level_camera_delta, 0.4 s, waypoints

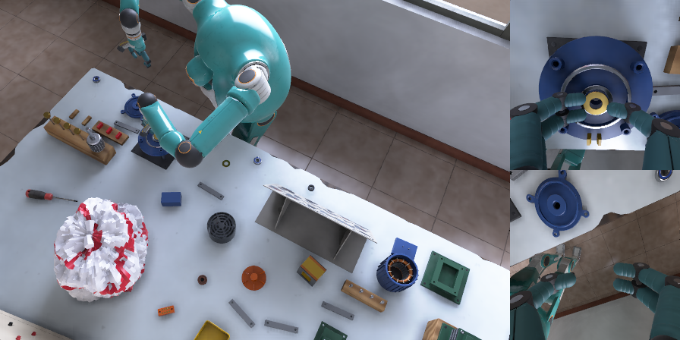R -442 1375 1241, 0 100 0, -66 0 75, 47, tips 0 -33 129, 12 31 130, -12 31 130. L -349 1455 907, 0 100 1, -87 -1 49, 26, tips 0 24 130, 12 -20 131, -12 -18 130. Base. Camera 1529, 3 89 46, 100 -4 0

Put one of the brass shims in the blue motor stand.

R500500500500500500501t500500500i500500500m500500500 L500503500501499500485t500497498i500505498m500502500 B500500500
